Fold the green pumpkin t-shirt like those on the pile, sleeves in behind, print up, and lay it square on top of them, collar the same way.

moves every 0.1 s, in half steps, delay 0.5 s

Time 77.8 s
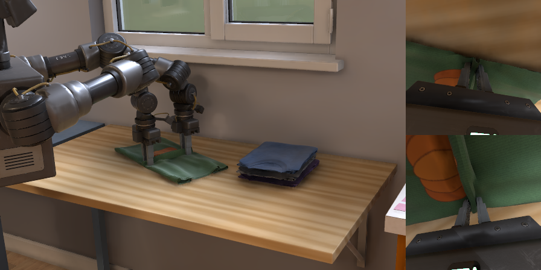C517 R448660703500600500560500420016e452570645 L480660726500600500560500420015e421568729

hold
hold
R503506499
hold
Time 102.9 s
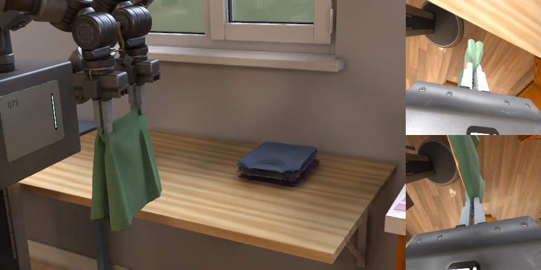C517 R442584544500600500592500462006e383504516 L457585581500600501593500462006e461509645

B533500500
R506504496 B543500500
B550500500
B557500500
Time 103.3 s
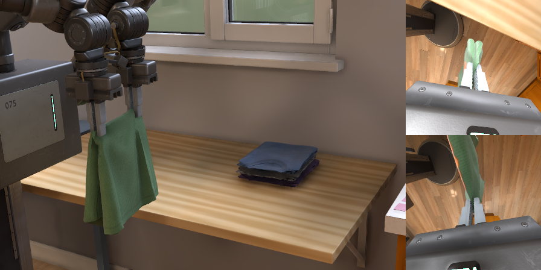C517 R443584543501600500592499461006e384504515 L458584579500600500592500461006e464509643

B563500500
B566500500
B569500500
B571500501
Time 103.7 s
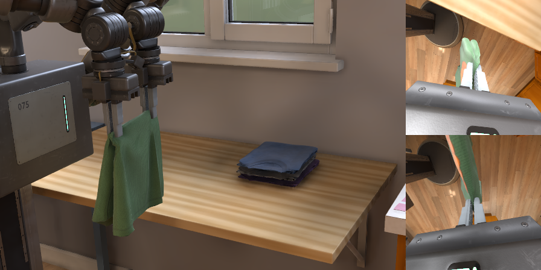C517 R456584536500600500592500461006e399504507 L471585572500600500592500461006e479509635

R500500500500500500500 L500498500 B572500501
R500500500 B570500501
B565500501
B560500501
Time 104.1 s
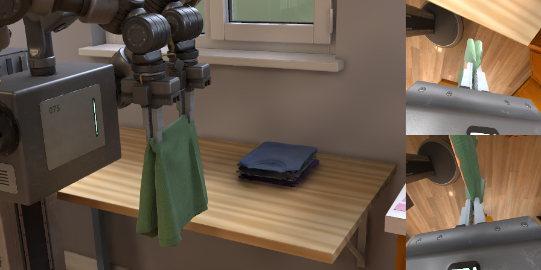C517 R479584523500600500592500461006e423504494 L494585559500600500592500461006e503509621

B554500500
B548500500
B538500500
B529500501
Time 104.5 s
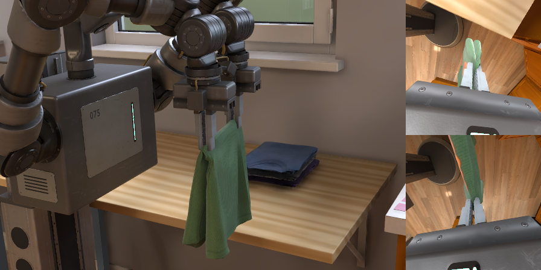C517 R506585509500600500592500461006e449504480 L521585545500600500592501462006e528509607

B519500500
B509500500
B503500503
B501500510
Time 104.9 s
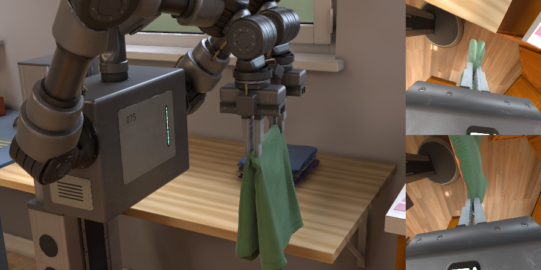C517 R525585498500600500592500462006e467504470 L540585534500600500592501462006e546509598

B501500518
B502500526
R503500503 B503500533
L501500503 B504500540
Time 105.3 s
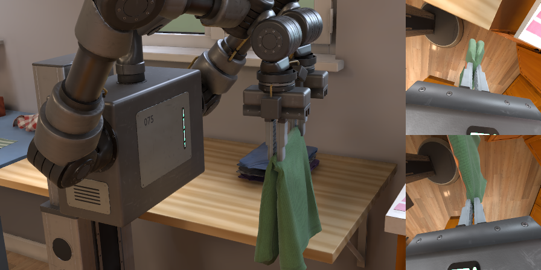C517 R531585495500600500592500461006e472504468 L546585531500600500592501462006e551509595

B504500546
B504500553
B505500559
L499500502 B506500565
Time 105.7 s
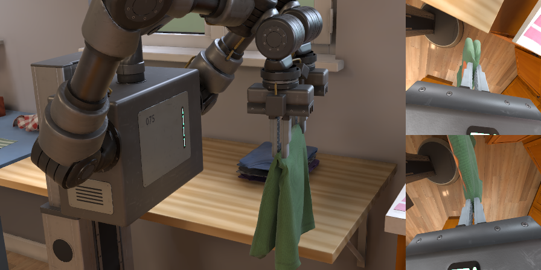C517 R536584500500600500594500467006e479504469 L549585537500600500594500467006e549509602

R501500503500498500500 B507500570
B507500575
L499498502500498500500 B507500577
L499498502 B508500582
